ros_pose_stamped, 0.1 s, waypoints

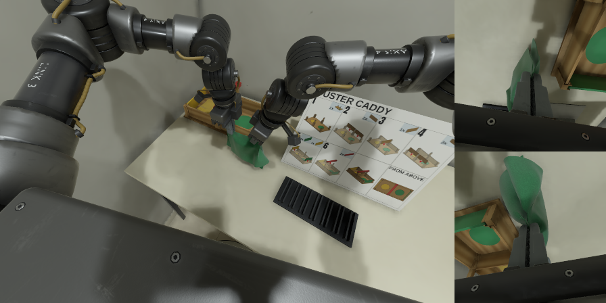R 490 21 155, 16 24 -96, -94 33 -7, 2. L 514 109 152, 5 -15 -99, 96 -28 9, 3. Head 15 55. Camera 120 18 593, 56 15 -82, 26 -97 0
right_pose: {position: {x: 0.4895, y: 0.0206, z: 0.1552}, orientation: {x: -0.577, y: 0.804, z: 0.051, w: 0.136}}
right_gripper: {position: 0.0021}
left_pose: {position: {x: 0.5142, y: 0.1087, z: 0.1523}, orientation: {x: 0.800, y: 0.595, z: -0.026, w: 0.075}}
left_gripper: {position: 0.0026}
head: {pan: 0.258, tilt: 0.958}

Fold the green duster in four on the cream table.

right_pose: {position: {x: 0.5511, y: 0.0595, z: 0.1407}, orientation: {x: -0.587, y: 0.795, z: 0.054, w: 0.145}}
right_gripper: {position: 0.0000}
left_pose: {position: {x: 0.5709, y: 0.1507, z: 0.1380}, orientation: {x: 0.798, y: 0.598, z: -0.023, w: 0.074}}
left_gripper: {position: 0.0041}
head: {pan: 0.252, tilt: 0.958}
